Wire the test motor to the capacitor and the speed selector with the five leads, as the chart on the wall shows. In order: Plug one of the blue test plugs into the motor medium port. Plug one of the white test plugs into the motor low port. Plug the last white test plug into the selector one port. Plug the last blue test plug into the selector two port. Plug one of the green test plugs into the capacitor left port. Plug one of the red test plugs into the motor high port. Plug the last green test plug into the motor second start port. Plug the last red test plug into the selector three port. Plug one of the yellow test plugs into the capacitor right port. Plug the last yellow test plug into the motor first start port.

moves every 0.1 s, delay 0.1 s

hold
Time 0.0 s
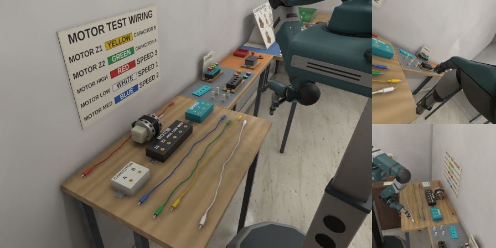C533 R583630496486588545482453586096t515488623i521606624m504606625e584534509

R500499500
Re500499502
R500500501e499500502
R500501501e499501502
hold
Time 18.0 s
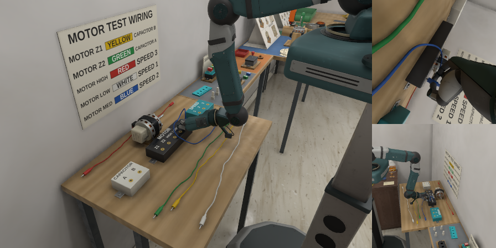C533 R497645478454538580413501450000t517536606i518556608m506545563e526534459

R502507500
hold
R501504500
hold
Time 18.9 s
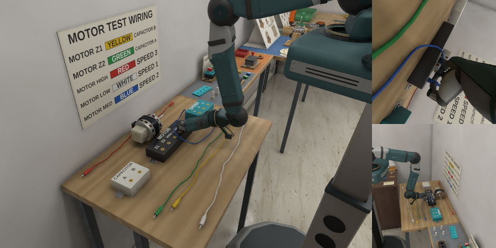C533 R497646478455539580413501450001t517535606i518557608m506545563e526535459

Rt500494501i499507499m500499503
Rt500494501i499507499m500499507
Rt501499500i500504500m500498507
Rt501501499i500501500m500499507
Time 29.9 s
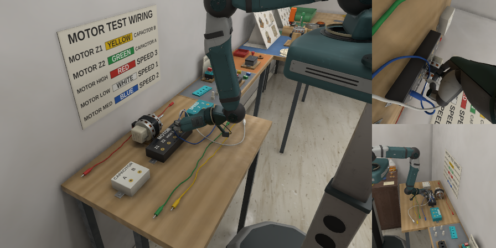C533 R491641468449542575417500444001t517535606i519556608m507545562e523528452

R500503500503499502500
R500504500
R499504500
R500504500
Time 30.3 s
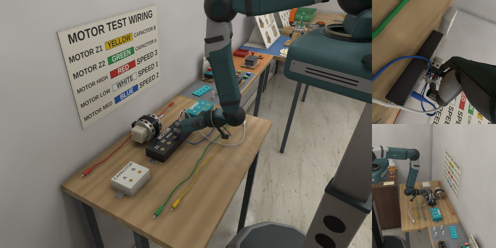C533 R491642469447539576418500443001t517535606i519556608m507545562e523531452

R501504500
R501503500
R500503500t501508497i501493496
Rt501509496i501491495
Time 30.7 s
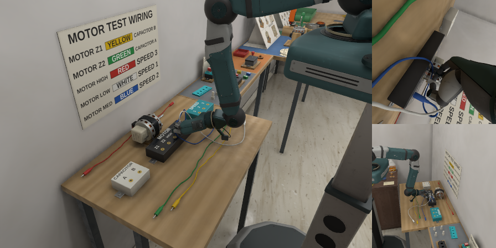C533 R491643468447539576418500443001t517535606i519556608m507545562e523532452

Rt502510495i502490494
Rt503512494i502489493
Rt503513493i502487492
R501498500i501487492
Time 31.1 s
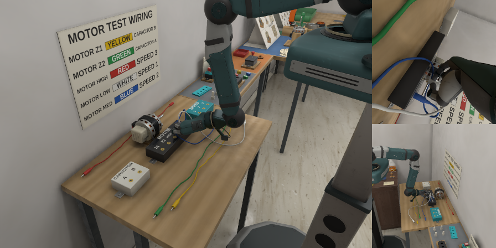C533 R491643468447539576418500443000t516535606i519556608m507545562e523532452

R500495500
R500494500t502511495i500489493
R500495500t502507497i500492495
Rt502506497i501494496
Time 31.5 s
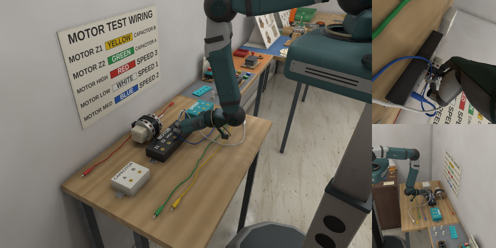C533 R491641468447539576418500443001t517535606i518556609m507545562e523530452

hold
hold
R503501499502499498500
R505502498504498496500
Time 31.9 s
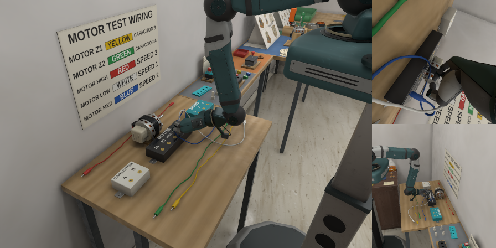C533 R491641468447539576418502442001t518535606i519556608m507545562e523530452

R504502498
R502503499
R501504500
R500504501
